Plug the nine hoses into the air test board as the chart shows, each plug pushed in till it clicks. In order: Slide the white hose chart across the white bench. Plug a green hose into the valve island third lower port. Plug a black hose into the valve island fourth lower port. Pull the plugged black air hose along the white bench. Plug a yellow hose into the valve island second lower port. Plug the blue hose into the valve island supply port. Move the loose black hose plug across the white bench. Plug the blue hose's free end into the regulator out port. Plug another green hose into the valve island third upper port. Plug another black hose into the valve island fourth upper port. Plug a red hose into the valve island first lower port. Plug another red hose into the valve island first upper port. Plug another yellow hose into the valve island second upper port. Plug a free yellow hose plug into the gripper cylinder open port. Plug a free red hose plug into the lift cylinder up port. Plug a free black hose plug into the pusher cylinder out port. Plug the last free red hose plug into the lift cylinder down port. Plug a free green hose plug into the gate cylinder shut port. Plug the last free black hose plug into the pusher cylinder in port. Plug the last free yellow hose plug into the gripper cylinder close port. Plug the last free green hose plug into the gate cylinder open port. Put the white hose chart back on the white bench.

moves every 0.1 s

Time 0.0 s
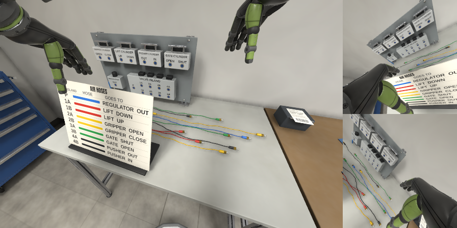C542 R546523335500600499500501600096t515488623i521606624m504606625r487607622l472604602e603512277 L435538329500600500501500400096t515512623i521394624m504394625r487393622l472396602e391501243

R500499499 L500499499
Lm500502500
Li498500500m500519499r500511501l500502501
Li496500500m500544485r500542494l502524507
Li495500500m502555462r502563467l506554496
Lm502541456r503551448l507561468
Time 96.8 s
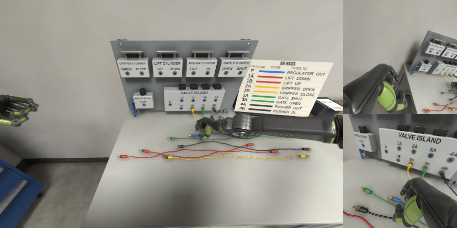C542 R533618345448585495490500599015t517526606i517568608m507544574r490541566l479539559e617548281 L392566322578562514518500402016t517475607i517432608m506456574r490460566l479461560e369575227

R499503502
R499503502
R498503502500501501500
R498502501
R499503501
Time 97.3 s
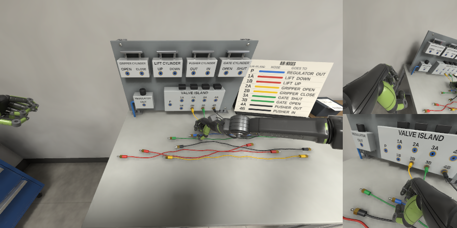C542 R532620347448585495491500600015t517526606i517568608m507544574r490541566l479539559e616550283 L392566322578562514518500402016t517475607i517432608m506456574r490460566l479461560e369575227

R499503502
R499503502500501500500
R499503501
R500504500
R501504499
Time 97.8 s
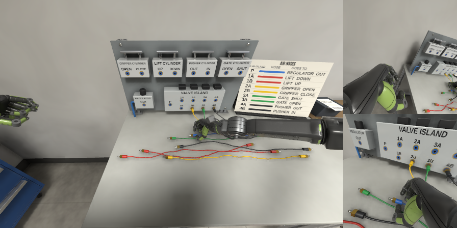C542 R531623348448585496492500600015t517526606i517568608m507544574r490541566l479539559e615552284 L392566322578562514518500402016t517475607i517432608m506456574r490460566l479461560e369575227

R501504499
R501504499
R501504499
R501504499
R501504499
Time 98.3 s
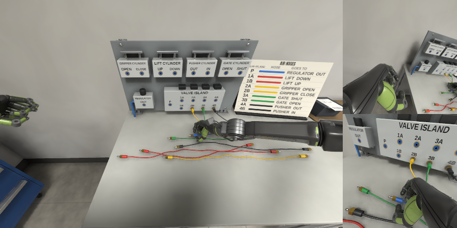C541 R531625348448585496492500600015t517526606i517568608m507544574r490541566l479539559e615554284 L392566322578562514518500402016t517475607i517432608m506456574r490460566l479461560e369575227

R501505499
R501499500t500500501
hold
hold
hold
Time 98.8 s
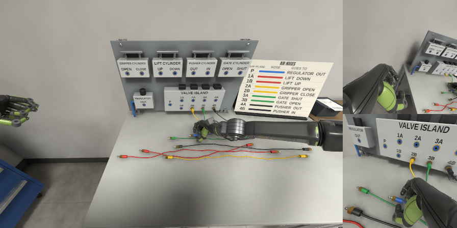C542 R531625348448585496492500600015t517526606i517568608m507544574r490541566l479539559e615554284 L392566322578562514518500402016t517475607i517432608m506456574r490460566l479461560e369575227

hold
hold
hold
hold
R500502500500499500500t500505500i500495500
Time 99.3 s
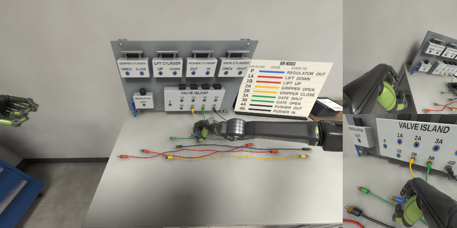C541 R531625348448585495492500600015t517526606i517568608m507544574r490541566l479539559e615554284 L392566322578562514518500402016t517475607i517432608m506456574r490460566l479461560e369575227

R499505500
Rt500502500i500498500
Rt500509497i501493496m500500498r500500498l500500499
Rt500502500i501495498m500500499r500500499l501500500
Rt500509497i502488495m500500497r500500498l501500498
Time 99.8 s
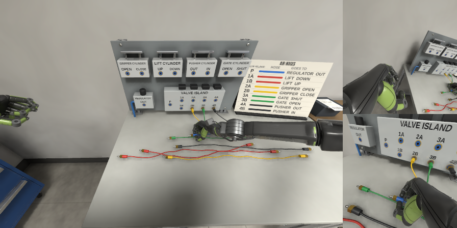C541 R531626348448585495491500600003t518533604i519559605m507544573r490540565l479539559e615554285 L392566322578562514518500402016t517475607i517432608m506456574r490460566l479461560e369575227

Rt499498502i500500501m500500501r500500501l500500501
Ri499505503
Rt499499502i500501502
Rt500508498i502491496m500500499r500500499l500500499
Rt501516493i503482489m500500497r500500497l501500497
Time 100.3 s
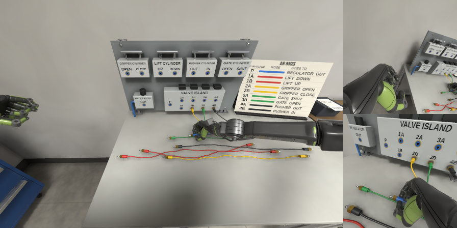C541 R531626348448585495491500600001t518535604i519557606m507544573r490540565l478539559e615554285 L392566323578562514518500402016t517475607i517432608m506456574r490460566l479461560e369575227

Rt502520490i504480487
Rt502520489m500500497r500500497l501501497
Rt502521489i503480487m500500497r500500497
Rt502521488i504479486m500500497l500500498
Ri505479485m500500497r500500497l500500498
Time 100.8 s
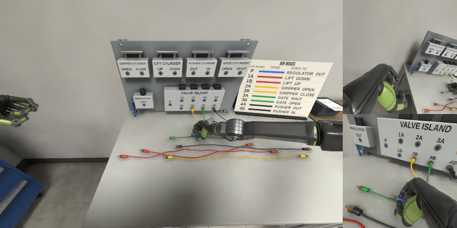C541 R531625348448585495491500600000t518536605i519557608m507544568r490540560l479540555e615554285 L392566323578562514518500402016t517475607i517432608m506456574r490460566l479461560e369575227

Rt502522487i505478485m500500497l500500498
hold
Ri505478484m500500497r500501498l500501498
R501502500
R501499500
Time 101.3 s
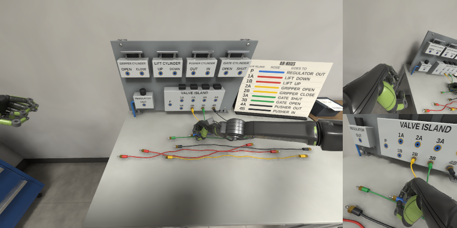C541 R531625348448585495491500600000t518536606i518557608m507544564r491541557l478541552e615554285 L392566323578562514518500402016t517475607i517432608m506456574r490460566l479461560e369575227

R501492501500503500500m500501499r499501499l500501499
R501483501499506500500t503523485i505478483m500501499
R499472500497512501500
R497464499496519502500r500501499
R490463500494524502500e491485508
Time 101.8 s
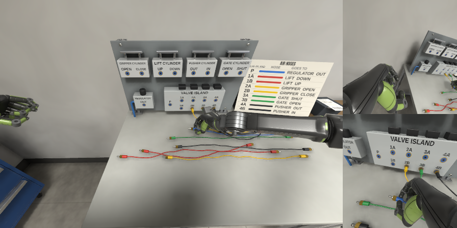C542 R530613348447585503514505599000t518536606i518557609m507545563r490542556l478542551e615551284 L392566322578562514518500402016t517475607i517432608m506456574r490460566l479461560e368575227

R481464503493527502500e478481520
R471469505493528502500e466482529
R464474507494528503500e456483533
R460476508494528504500e447483533
R460477508494528505500e443484529
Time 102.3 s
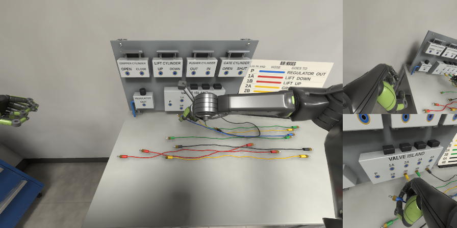C542 R512598353448583520561519577000t518536606i519557609m507545563r490542556l478542551e596542298 L392566322578562514518500402016t517475607i517432608m506456574r490460566l479461560e369575227

R464481508495529506500
R470487508495529506500
R479496511496528506500
R488504513497528507500
R495511514497528507500
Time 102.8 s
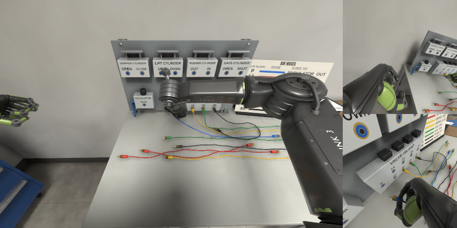C542 R501595361456580541589532533000t518536606i519557609m507545563r490542556l478542551e571540308 L392566322578562514518500402016t517475607i517432608m506456574r490460566l479461560e369575227

R499514515498527507500
R500514514499524506500
R500511511500520505500
R500505506500512503500
R501501501
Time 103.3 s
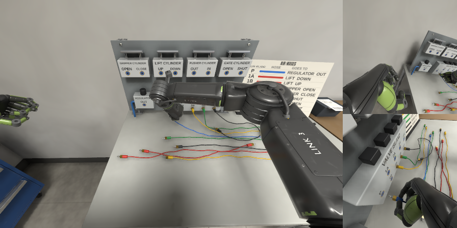C542 R500601367466578553591540500000t518536606i519557609m507545563r490542556l478542551e561546310 L392566322578562514518500402016t517475607i517432608m506456574r490460566l479461560e369575226

hold
hold
hold
hold
hold
R500499501
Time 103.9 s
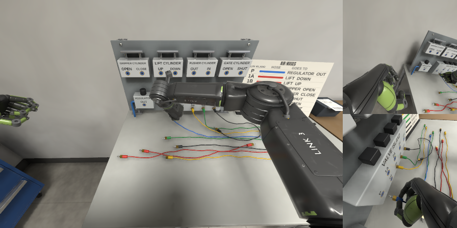C542 R501601367466578553591540500000t518536606i519557609m507545563r490542556l478542551e560546310 L392566322578562514518500402016t517475607i517432608m506456574r490460566l479461560e369575227

R500500504
R501500505
R501500505
R501499506
R501499507
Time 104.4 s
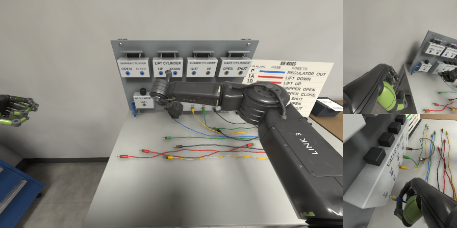C542 R500601371465578553591540501000t518536606i519557609m507545563r490542556l478542551e559547310 L392566322578562514518500402016t517475607i517432608m506456574r490460566l479461560e369575227

R501499506
R501499505
R501499504
R501498503
R501497502
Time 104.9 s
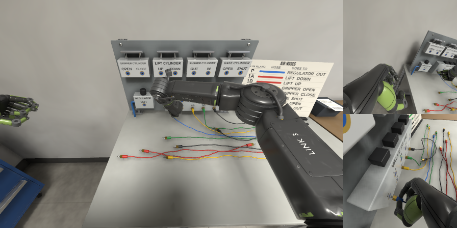C542 R500601373465578553592540501000t518536606i518557609m507545563r490542556l478542551e557547311 L392566322578562514518500402016t517475607i517432608m506456574r490460566l479461560e369575227

R501496502
R502495503
R502496504
hold
R501497502
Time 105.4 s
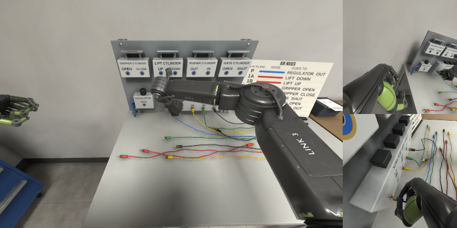C542 R500601374465578553591540500000t517536606i518557609m507545563r490542556l478542551e557547311 L392566322578562514518500402016t517475607i517432608m506456574r490460566l479461560e369575227

hold
hold
R500496503
R500496506
R499496509
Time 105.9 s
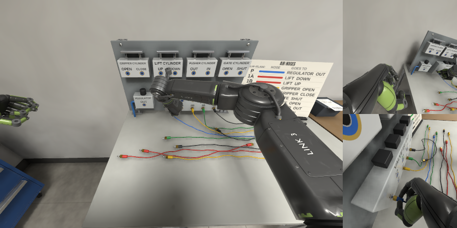C541 R500601376466578552592540500000t516537606i518557609m507545563r490542556l478542551e556547311 L392566323578562514518500402016t517475607i517432608m506456574r490460566l479461560e369575227

R498496511
R498495512
R498495513
hold
hold
hold
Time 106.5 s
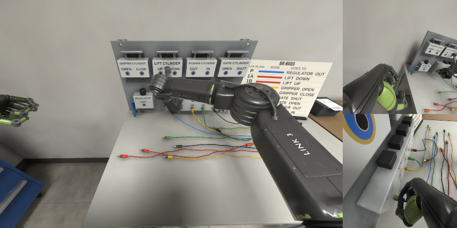C541 R499600378466578552592540500000t515538605i518558609m507545563r490542556l478542551e553547311 L392566323577562514518500402016t517475607i517432608m506456574r490460566l479461560e369575227

R500497505
R501498502
R501498499
R502499497
hold
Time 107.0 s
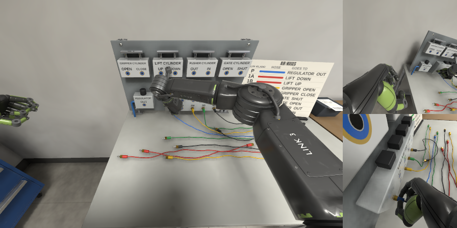C542 R500600376466578553591540500000t516537605i518558609m507545563r490542556l478542551e556547310 L392566322578562514518500402016t517475607i517432608m506456574r490460566l479461560e369575227

hold
hold
hold
hold
R502498498
hold
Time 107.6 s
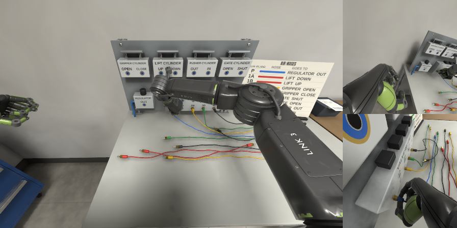C542 R500600376465578553591540501000t517537606i518558609m507545563r490542556l478542551e556547310 L392566322578562514518500402016t517475607i517432608m506456574r490460566l479461560e369575226

hold
Rt502512493i503487492
Rt500501500i500499500
Rt500498500i500502500
R501498498t500496500i500504500
Rt500491500i499511499m500499503r500499502l500499501
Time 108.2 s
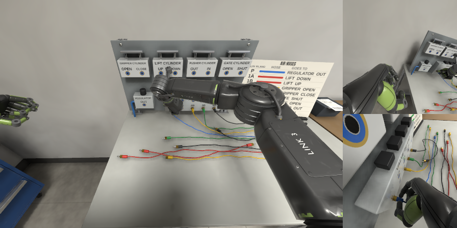C542 R500600376465578553591540501004t516534606i518561609m507545563r490542556l478542551e556547310 L392566322578562514518500402016t517475607i517432608m506456574r490460566l479461560e369575226

Rt500488501i499511498m500499506r500497503l500500503
Rt500493501i499506499r500498506l500499503
Rt501498500m500500506r500499504l501498506
Ri500499500m499500506r500500503
Rr500500502l500500503 Le502508505
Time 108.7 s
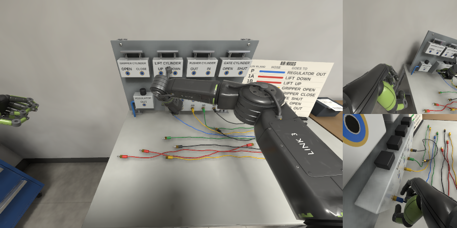C542 R500600376465578553591540501015t517526607i517569608m506543573r490540562l479539558e556547310 L392566322577562514518500402016t517475607i517432608m506456574r490460566l479461560e369575227

Rr500500502l500500502 Le503514509
Rm500500501r500500502 Le504516511
Rr500500502 Le504515511
Rr500500502 L500498498e505515512
Le506516514
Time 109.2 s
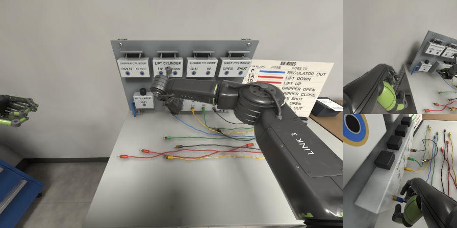C542 R500600376465578553591540501015t517526606i517569608m506543574r490540565l478539559e556547310 L392566322578561514518500402016t517475607i517432608m506456574r490460566l479461560e371583232

Le507517515
Le507516517
Le508515518
Le509514519
R502497498 L503500501500498501500e508512515
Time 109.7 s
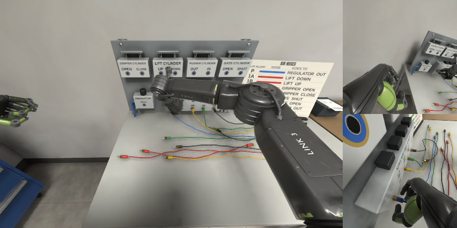C542 R500600376465578553591540501015t517526606i517569608m506543574r490540566l478539559e556547310 L392566322578562514518500402016t517475607i517432608m506456574r490460566l479461560e376592242

R503495498 L507501505500494501500e505508507
R505489493501499500500 L514502511499489503500e503506500
R506483485501496499500 L521505519498483504500
R510479476502492498500 L527507525497478505500
R515477468504488497500 L530507528497475506500
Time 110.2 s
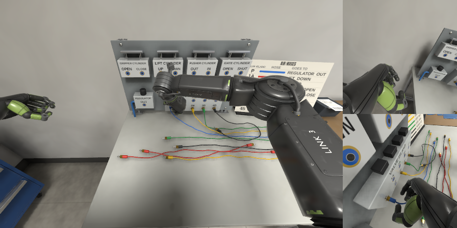C542 R504592368463577552592538510015t517526606i517569608m506543574r490540566l478539559e563542309 L402570333566568533546498411016t517475607i517432608m506456574r490460566l479461560e377593243

R522479468505486497500 L530506528497475506500e492480509
R529483473504486497500 L528506526498477505500e494477519
R534487479504486497500 L526507525497478504500e499482530
R541489481505486497500 L525509524496477503500e511493547
R549489482506485497500 L527508524496476503500e524504559
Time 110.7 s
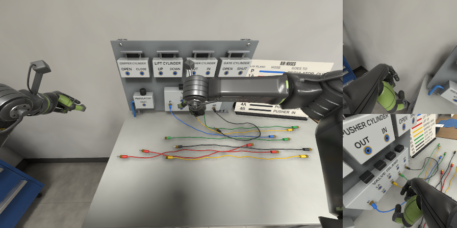C542 R521585355453574548587531538015t517526606i517569608m506543574r490540566l478539559e589536301 L415575348540576552580499439016t517475607i517432608m506456574r490460566l479461560e376584257

R555488482506484497500 L531510516495475503500e528500558
R557488481506483497500 L532512504494474503500e526490550
R547490483505486497500 L526511494495478503500e514478534
R532493488504490498500 L518509490496485502500e500464518
R522494492503493499500 L511509488496489500500e492452508
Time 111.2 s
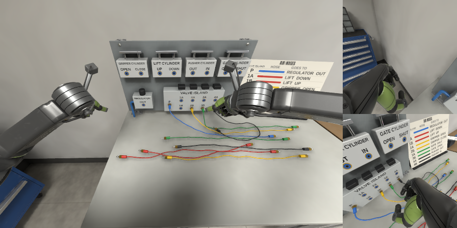C542 R543580346445572542576522561015t517526606i517569608m506543574r490540566l478539559e617540278 L427581349515581556596500474016t517475607i517432608m506456574r490460566l479461560e385576279

R520495492502494500500 L508510488496490500500e494448506
R522495492502494500500 L509509488497490500500e501450508
R527494491503492499500 L513509486496488500500
R532494489504490499500 L516511483495486499500e518449516
R535493488505490500500 L517513481495484499500e524449517
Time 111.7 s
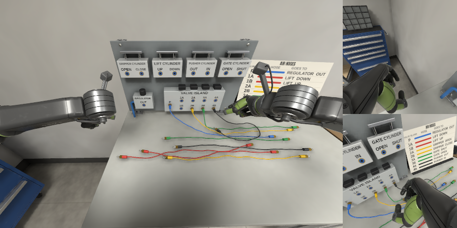C542 R558577341439570537566518573015t517526606i517569608m506543574r490540566l478539559e629546260 L433587341502585553600499497016t517475607i517432608m506456574r490460566l479461560e388549285

R540491486505489500500 L518513478494481500500e530458520
R548490483505485500500 L522517474493477499500e540468525
R555489482506483500500 L525520471493474498500e544476525
R557489481507483501500 L527521470492474498500e543482522
R556489480507482501500 L525520471493475497500e540484517
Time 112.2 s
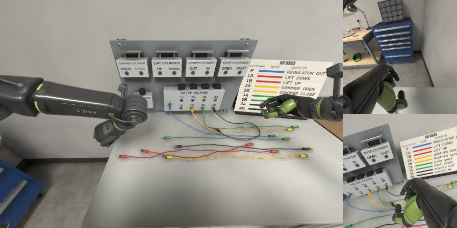C542 R585572332429565526542509590015t517526606i517569608m506543574r490540566l478539559e634559230 L445597326482590539591500541016t517475607i517432608m506456574r490460566l479461560e408532297

R554489480507482501500 L521517475494478497500e534487512
R550489481507483501500 L516513481495483497500e524490507
R543490484506485501500 L508507490
R531492488504489501500 L502502497499498499500
R514495493502494500500
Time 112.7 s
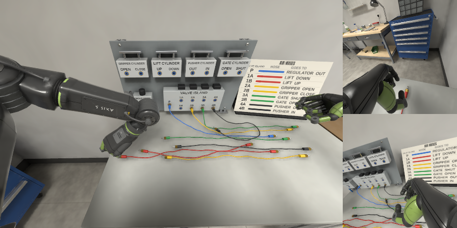C542 R607567323422561514518500598015t517526606i517569608m506543574r490540566l478539559e633564222 L450602319477592531581500559016t517475607i517432608m506456574r490460566l479461560e418527300

hold
hold
L499499500
hold
hold
R497499500 L498500499
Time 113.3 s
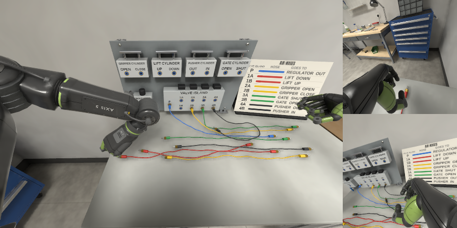C542 R608567323422561514517500599015t517526606i517569608m506543574r490540566l478539559e633564222 L450602319478592531581500558016t517475607i517432608m506456574r490460566l479461560e419528300

R496499500 L497500499
hold
hold
hold
B500499500
R499499499 B500494500
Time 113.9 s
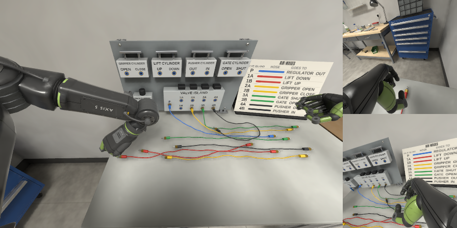C542 R607567324422562513517500599015t517526606i517569608m506543574r490540566l478539559e633563222 L450602319478593531581500558016t517475607i517432608m506456574r490460566l479461560e418528300

B500488500
B501481500
B501474500
B501468500
B501462500
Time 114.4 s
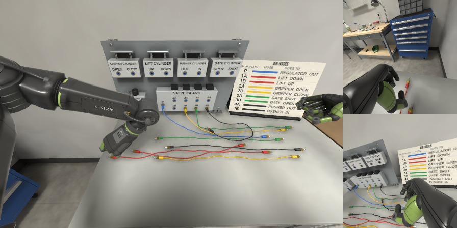C542 R607567324422562514517500599015t517526606i517569608m506543574r490540566l478539559e634563222 L450602319478593531581500558016t517475607i517432608m506456574r490460566l479461560e419528300

B501457500
B501452500
B501448500
B501445500
B501443500
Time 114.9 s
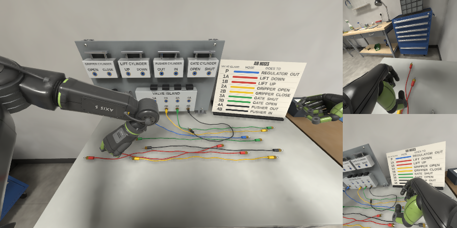C542 R607567324422562514517500599015t517526606i517569608m506543574r490540566l478539559e633563222 L450602319478593531581500558016t517475607i517432608m506456574r490460566l479461560e419528300

B502441500
B502439500
B502438500
B501439500
B501440500
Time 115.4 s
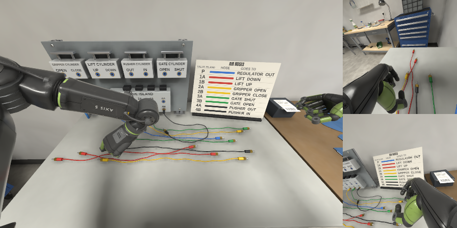C542 R607567324422561513517500599015t517526606i517569608m506543574r490540566l478539559e633563222 L450602319478592531581500558016t517475607i517432608m506456574r490460566l479461560e418528300

B501442500
B502445500
B502448500
B501452500
B501457500
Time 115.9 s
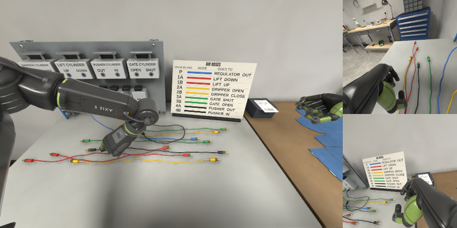C542 R607567324422561513517500599015t517526606i517569608m506543574r490540566l478539559e633563222 L449602319478592531581500558016t517475607i517432608m506456574r490460566l479461560e417528300

B501462500
B501468500
B500474500
B500480500
B500487500
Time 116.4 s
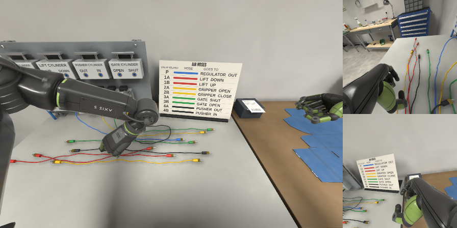C542 R606567324422561513517500599015t517526606i517569608m506543574r490540566l478539559e632563222 L449602319478592531581500558016t517475607i517432608m506456574r490460566l479461560e417528300

B500494500
hold
hold
hold
hold
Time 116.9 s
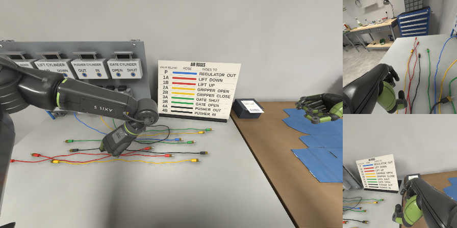C542 R607567324422562513517500599015t517526606i517569608m506543574r490540566l478539559e633563222 L449602319478593531581500558016t517475607i517432608m506456574r490460566l479461560e418528300

L500501507e505495500
L498503516e510493501
R498498499 L497506527e511500504
L497510537e511510508
L497515540e512515510
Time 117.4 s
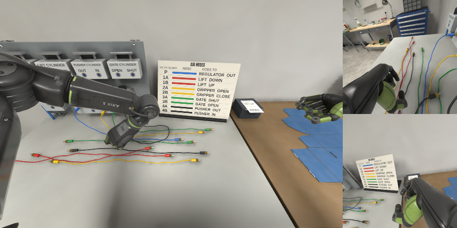C541 R607567324422562514517500599015t517526606i517569608m506543574r490540566l478539559e633563222 L449605331477593530581500559016t517475607i517432608m506456574r490460566l479461560e422528302

L497517538
L498519532
L499519526
L499518520
L498515515
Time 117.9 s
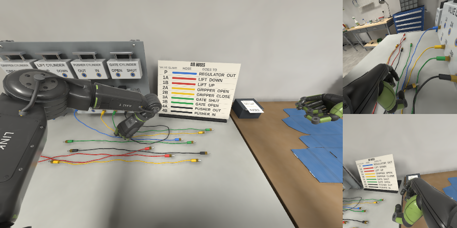C542 R607567323422562514517500599015t517526606i517569608m506543574r490540566l478539559e633563222 L448616348477593530581501559016t517475607i517432608m506456574r490460566l479461560e429538307

L499508508500501499500
hold
hold
L499499499
hold
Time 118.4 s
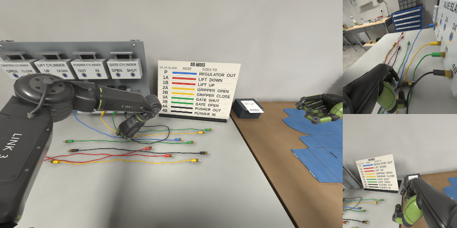C542 R607567323422562514517500599015t517526606i517569608m506543574r490540566l478539559e633563222 L448618350478593530582500558016t517475607i517432608m506456574r490460566l479461560e430540307

L497501500
L496502500500501500500
L495502500500502500500
L495502501501502500500
L495503501
